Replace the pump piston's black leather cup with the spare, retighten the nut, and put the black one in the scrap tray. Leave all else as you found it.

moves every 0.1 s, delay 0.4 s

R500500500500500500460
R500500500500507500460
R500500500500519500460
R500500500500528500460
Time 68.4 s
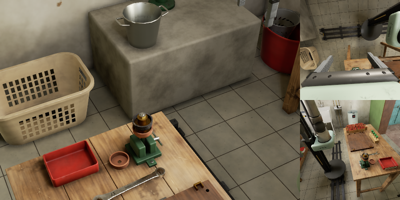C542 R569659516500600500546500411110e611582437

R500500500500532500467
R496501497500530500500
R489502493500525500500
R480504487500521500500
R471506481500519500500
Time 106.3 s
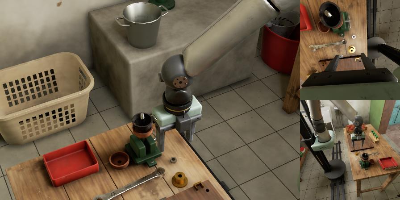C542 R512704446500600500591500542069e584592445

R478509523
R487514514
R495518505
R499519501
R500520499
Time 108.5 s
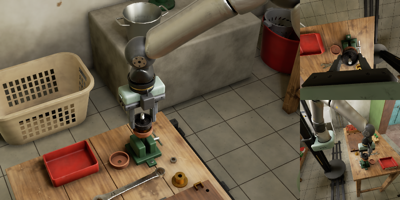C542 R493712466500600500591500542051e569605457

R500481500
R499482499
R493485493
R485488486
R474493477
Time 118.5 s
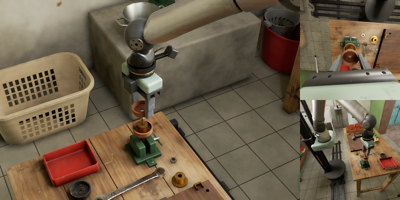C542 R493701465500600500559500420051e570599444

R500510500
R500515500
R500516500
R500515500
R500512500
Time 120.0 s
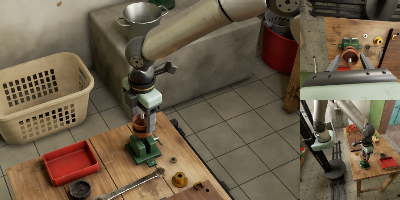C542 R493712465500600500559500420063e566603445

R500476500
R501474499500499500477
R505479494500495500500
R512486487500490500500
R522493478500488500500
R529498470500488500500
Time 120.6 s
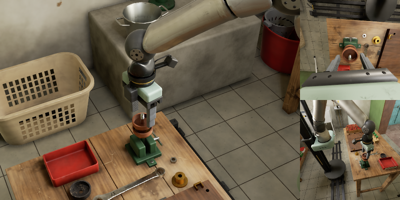C542 R493704465500600500560500420063e570600444

R532505466500489499500
R531513467500489499500
R528523471500488500500
R523531476500488500500
R517539482499488499500
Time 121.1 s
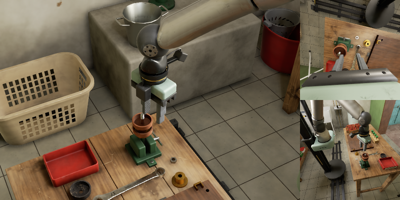C542 R504699454499600500574501432040e580592438

R512543487499488500500
R508542492500489500500
R505537495500489500500
R502529498500488500500
R500519500500489500500
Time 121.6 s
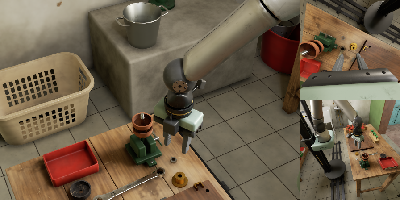C542 R516716441500600500587500451040e578593436

R500509500500493500500
hold
hold
hold
hold
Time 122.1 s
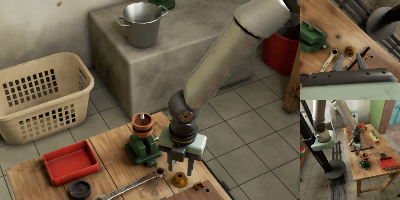C542 R518732439500600500595500470040e570598439

R500506500500495500500
R500512500500490500500
R500514500500492500500
R501513500
R501508500
hold
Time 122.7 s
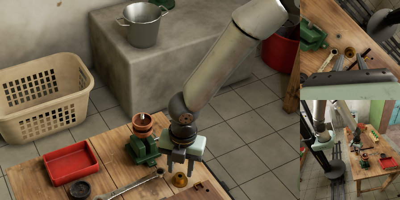C542 R518733439500600500597500476040e568600440

hold
R500500500500500500484
hold
hold
R500500500500500500495
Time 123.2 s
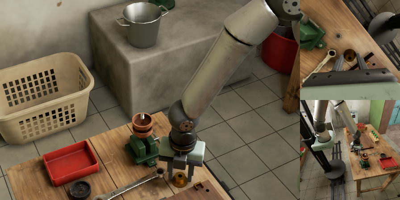C542 R519738439500600500598500480040e566602440

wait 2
R500497500500500500504
R499493500500499500500
R499481500500496500500
R499468501500492500500
R498456503500490500500
R495450505500491500500
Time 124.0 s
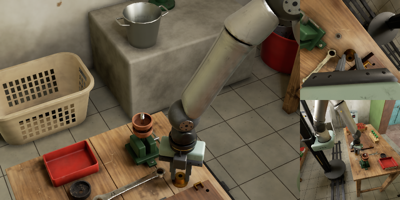C542 R518736439500600500598500481027e566601440

R492449508500491500500
R489452512500490500500
R483456518500490500500
R477461523500490500500
R471472529500490500500
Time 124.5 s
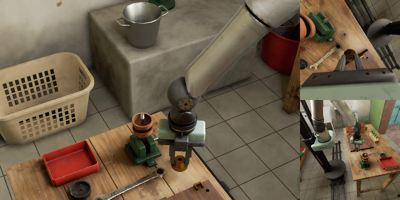C542 R517716440500600500600500495027e582592440

R468483534500491500500
R468493535500491500500e479517523
R470500532500490500500
R478506522500490500500
R487509512500491501500
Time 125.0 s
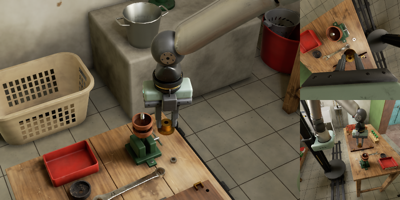C542 R503695455500600500599500516027e582593445

R495506505
hold
R500499500501500500500
hold
hold
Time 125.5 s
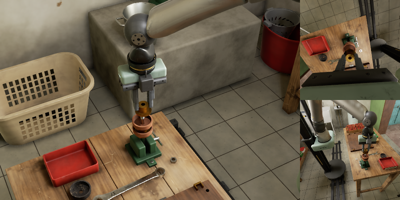C542 R493697465500600500595500532027e574600453

R500503500
R500506500
R500506500
R500505500
R500504500
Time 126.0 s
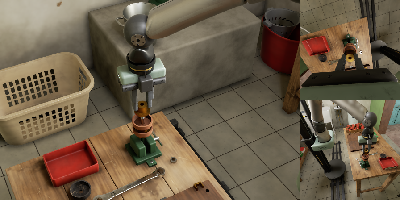C542 R493697466500600501595500532027e574600453

R500505500
R501508499
R500512499
R500514500
R500513500
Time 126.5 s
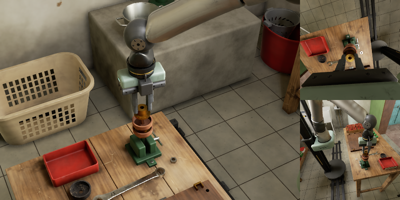C542 R493701466500600500595500532027e573601454

R500510500
R500506500
hold
R500500500
hold
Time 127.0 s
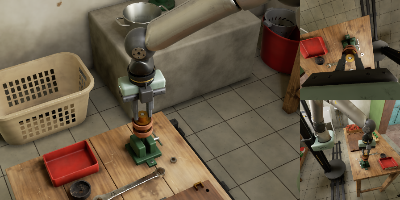C542 R493707466500600500595500532027e570603455

hold
R500500500499500500512
hold
hold
hold
R500493500
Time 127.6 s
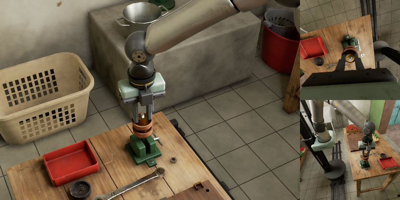C542 R493708466500600500595500532039e570603455

R500481500
R505475498501499500490
R513480495500498500500
R524491491500497500500
R534504487500496500500
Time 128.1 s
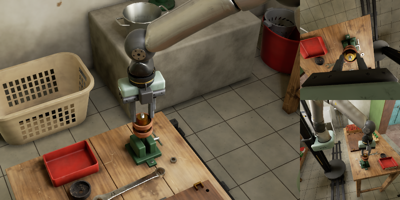C542 R493705466500600500595500532039e572602454

R536518485500496500500
R530533488500497499500
R522543492500497499500
R514548494500496500500
R509548497500496500500
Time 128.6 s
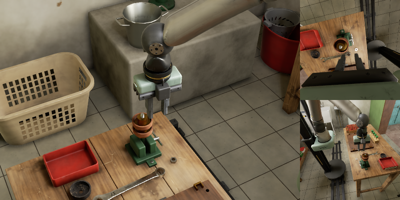C542 R507703460499600500593501537029e582594450

R505545498500497500500
R502537498500497500500
R501526500500497500500
R500515500500497500500
R500506500
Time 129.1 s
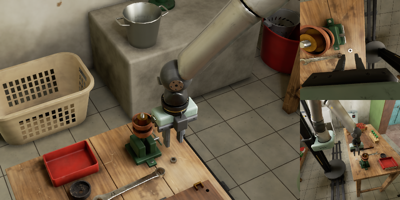C542 R514728457500600500590500543029e573600453

hold
hold
hold
hold
R500506500
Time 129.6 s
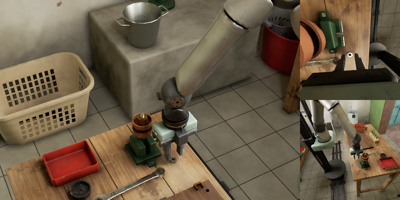C542 R515736457500600500588500547029e568604455

R500512499
R500513499
R500510499
R500505500
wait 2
R500500500500500500471
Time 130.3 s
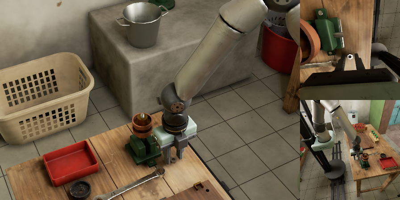C542 R515741457500600500588500547029e565607456

hold
hold
hold
hold
hold
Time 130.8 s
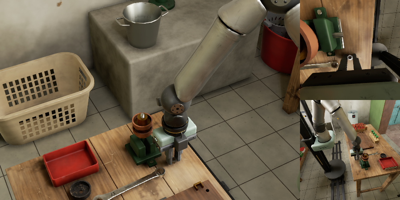C542 R515741457500600500588500547016e565607456

R500498500
R500493500500499500500
R500480500500493500500
R499467500500487500500
R498456501500485500500
R495450502500484500500
R492447503500484500500
R489448505499484499500
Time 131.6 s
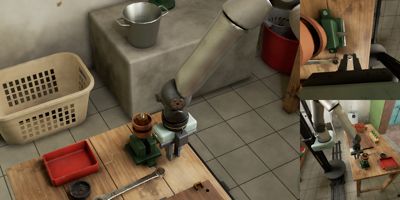C542 R514733457500600500583500555016e571603456

R481453508499484499500
R474460511500484500500
R466475513500484500500
R464491515500484500500
R472504512500484500500
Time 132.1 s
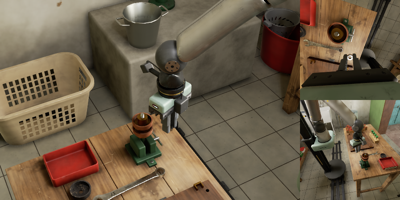C542 R509705459500600500563500578016e583595454

R483509506500485501500
R493507502500491501500
R498503501
hold
hold
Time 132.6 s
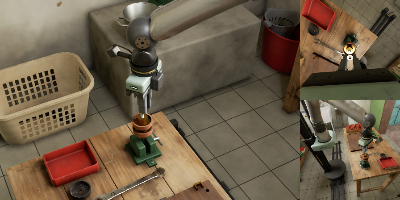C542 R493700465500600500535500594016e575602461

R500503500
R500506500
R500507500
R500506500
R500504500
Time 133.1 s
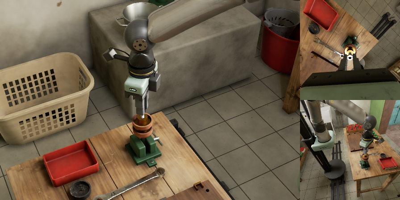C542 R493701465500600500534500594016e575603461

R500504500
R500503500
R500503500
hold
R500501500
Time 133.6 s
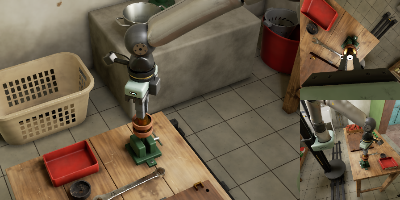C542 R493704465500600500534500594016e574604462

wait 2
R500501500500511500500
R500501500500525500500
R500501500500538500500
R500501500500547500500
R500501500500551500500
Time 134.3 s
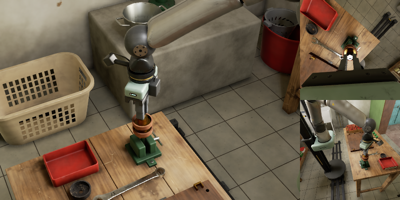C542 R493705466500600500540500591016e573604461

R500501500500552500500
R500501500500552500500
R500501500500552500500
R500501500500552500500
R500501500500551500500
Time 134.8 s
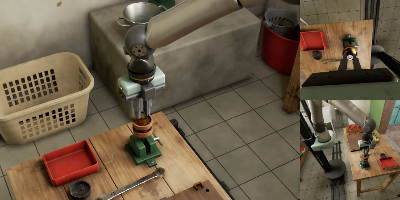C542 R493705466500600500598500519016e572602454

R499501500500551500500
R499501500500552500500
R499501500500552500500
R499501500500552500500
R499501500500552500500
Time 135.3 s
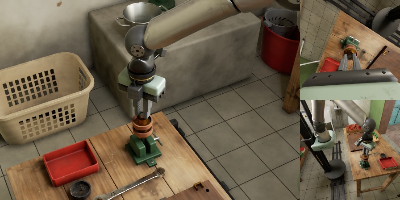C542 R493705466500600500577500436016e569601446

R499501500500552500500e496500491
R499501500500552500500
R499501500500551500500
R499501500500551500500
R499501500500552500500
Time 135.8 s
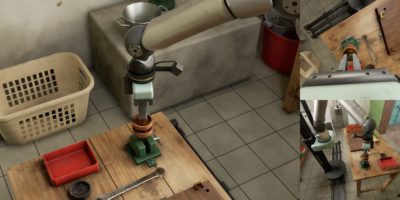C542 R493705465500600500489500401016e567600440

R499501501500552500500
R499501501500552500500
R499501501500552500500
R500501501501551500500
R500501501501551500500
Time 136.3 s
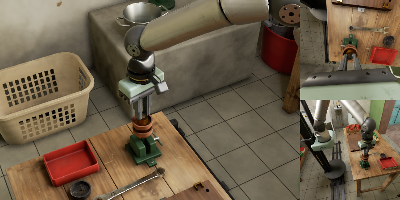C542 R493705465500600500411500454016e564601433

R500501501500552500500
R500501501500552500500
R500501501501552500500
R500501501501552500500
R500501501500548500500
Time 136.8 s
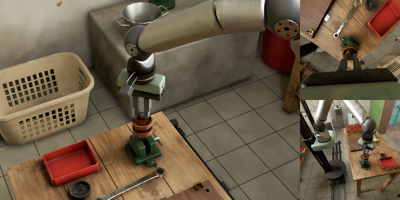C542 R493705465500600500412500548016e562603425

R500501501500530500500
hold
hold
hold
R500501500500500500511
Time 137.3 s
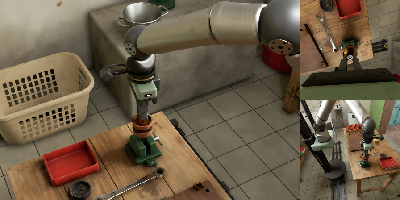C542 R493705465500600500478500598016e559605418

hold
hold
hold
R500500500501488500500
R500500500501466500500
R500500500500452500500
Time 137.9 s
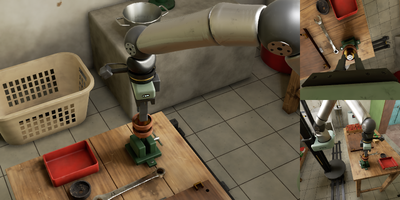C542 R493705466500600500480500598027e559606418

R500500500500448500500
R500500500500447500500
R500499500500447500500
R500500500500447499500
R500500500500447499500
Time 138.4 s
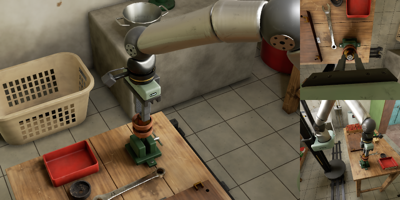C542 R493705466500600500433500574027e561603423

R500500500500447500500
R500499500499447500500
R500500500500447500500
R500500500500447500500
R500500500500447500500
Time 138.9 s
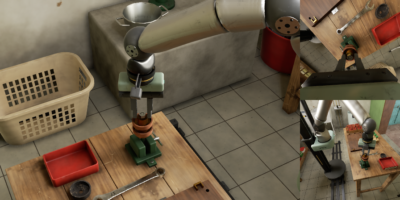C542 R493705466500600500401500483027e564601431

R500500500500447500500
R500500500500447500500
R500500500500447500500e505500517
R500500500500447500500
R500499500500448500500
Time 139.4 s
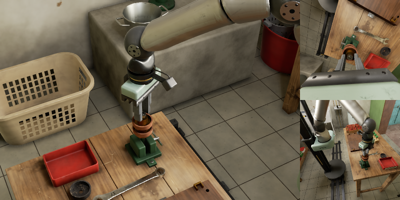C542 R493705466500600500462500407027e566600438

R500500499500448500500
R500500500500447500500
R500500500500447500500
R500500500500447500500
R500500500500447500500
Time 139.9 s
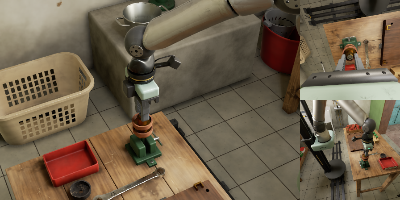C542 R493705465500600500558500418027e569600446

R500500500500447500500
R500500500500447500500
R500500500500447500500
R500500501500459500500
R500500500500481500500
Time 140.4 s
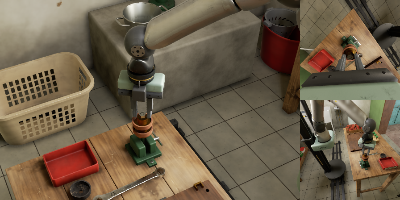C542 R493705465500600500600500506027e571602453

hold
R500500500500500500500
R500500501500500500473
hold
hold
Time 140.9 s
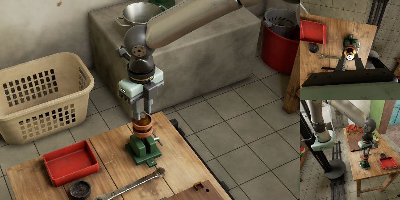C542 R493705465500600500574500567027e572603458

hold
R500500500500512500500
R500501500500534500500
R500501500500548500500
R500501499500552500500
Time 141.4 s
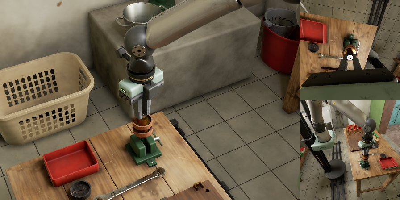C542 R493705466500600500574500567016e572603458

R500501499500553500500
R500501499500553500500
R500501500500553500500
R499501500500553500500
R499501500500553500500
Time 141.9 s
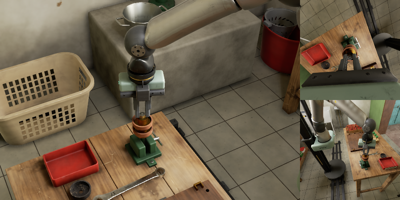C542 R493705466500600500599500490016e570601451

R499501500500553500500
R499501500500553500500e497500490
R499501500500553500500
R499501500500553500500
R499501500500553500500
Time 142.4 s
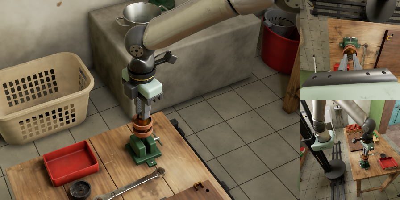C542 R493705466500600500535500406016e568600443

R499501500500553500500
R499501500500553500500
R499501501500553500500
R499501501500553500500
R499501501500553500500
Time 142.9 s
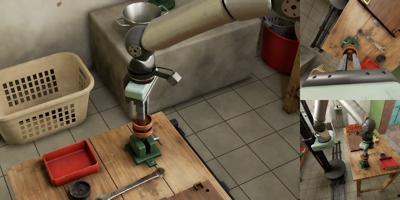C542 R493705465500600500448500415016e566601437

R499501501500553500500
R499501501500553500500
R500501501500553500500
R500501501500553500500
R500501501501553500500
